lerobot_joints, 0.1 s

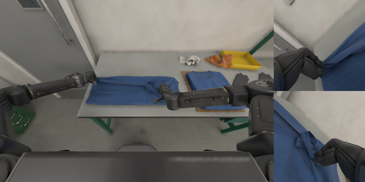R joints 80 50 -118 126 2 -72 107, 487 -160 185, 32 0 -95, 95 0 32, 0, tips 12 32 105, 18 41 105, 3 38 105, -11 38 103, -23 40 92. L joints 76 59 -106 91 16 -31 84, 617 323 175, 29 0 -96, -96 0 -29, 0, tips 13 -26 104, 18 -39 104, 3 -39 106, -11 -39 103, -24 -40 92. Torso joints 682. Base. Head 0 54. Camera 126 0 704, 58 0 -82, 0 -100 0
{"right_j1.pos": 80.0, "right_j2.pos": 49.8, "right_j3.pos": -118.1, "right_j4.pos": 125.6, "right_j5.pos": 2.1, "right_j6.pos": -71.8, "right_j7.pos": 106.9, "right_grip.pos": 0, "right_thumb_x.pos": 12.2, "right_thumb_y.pos": 31.9, "right_thumb_z.pos": 105.1, "right_index_x.pos": 17.9, "right_index_y.pos": 41.3, "right_index_z.pos": 105.3, "right_middle_x.pos": 2.8, "right_middle_y.pos": 38.2, "right_middle_z.pos": 105.3, "right_ring_x.pos": -10.7, "right_ring_y.pos": 37.9, "right_ring_z.pos": 102.5, "right_little_x.pos": -23.3, "right_little_y.pos": 39.6, "right_little_z.pos": 91.8, "left_j1.pos": 76.4, "left_j2.pos": 59.2, "left_j3.pos": -106.1, "left_j4.pos": 91.3, "left_j5.pos": 16.0, "left_j6.pos": -31.2, "left_j7.pos": 84.4, "left_grip.pos": 0, "left_thumb_x.pos": 12.5, "left_thumb_y.pos": -26.2, "left_thumb_z.pos": 103.7, "left_index_x.pos": 17.9, "left_index_y.pos": -38.8, "left_index_z.pos": 104.4, "left_middle_x.pos": 3.2, "left_middle_y.pos": -38.9, "left_middle_z.pos": 105.5, "left_ring_x.pos": -10.6, "left_ring_y.pos": -38.6, "left_ring_z.pos": 102.6, "left_little_x.pos": -23.7, "left_little_y.pos": -39.7, "left_little_z.pos": 91.9, "t1.pos": 682.5, "forward.pos": 0.0, "left.pos": 0.0, "turn_left.pos": 0.0, "pan.pos": -0.1, "tilt.pos": 54.5}

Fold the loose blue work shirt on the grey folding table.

{"right_j1.pos": 81.1, "right_j2.pos": 50.1, "right_j3.pos": -117.6, "right_j4.pos": 125.6, "right_j5.pos": 6.9, "right_j6.pos": -70.2, "right_j7.pos": 105.1, "right_grip.pos": 0, "right_thumb_x.pos": 17.2, "right_thumb_y.pos": 67.9, "right_thumb_z.pos": 84.7, "right_index_x.pos": 15.3, "right_index_y.pos": 21.9, "right_index_z.pos": 95.1, "right_middle_x.pos": 5.1, "right_middle_y.pos": 28.2, "right_middle_z.pos": 99.5, "right_ring_x.pos": -10.7, "right_ring_y.pos": 38.7, "right_ring_z.pos": 102.5, "right_little_x.pos": -23.2, "right_little_y.pos": 39.6, "right_little_z.pos": 91.8, "left_j1.pos": 80.4, "left_j2.pos": 58.5, "left_j3.pos": -110.4, "left_j4.pos": 90.9, "left_j5.pos": 22.2, "left_j6.pos": -30.8, "left_j7.pos": 81.3, "left_grip.pos": 0, "left_thumb_x.pos": 16.4, "left_thumb_y.pos": -57.7, "left_thumb_z.pos": 88.5, "left_index_x.pos": 14.9, "left_index_y.pos": -21.5, "left_index_z.pos": 94.4, "left_middle_x.pos": 4.5, "left_middle_y.pos": -28.3, "left_middle_z.pos": 99.8, "left_ring_x.pos": -10.6, "left_ring_y.pos": -38.9, "left_ring_z.pos": 102.5, "left_little_x.pos": -23.5, "left_little_y.pos": -40.4, "left_little_z.pos": 91.9, "t1.pos": 682.1, "forward.pos": -0.1, "left.pos": 0.0, "turn_left.pos": 0.0, "pan.pos": 0.0, "tilt.pos": 54.5}
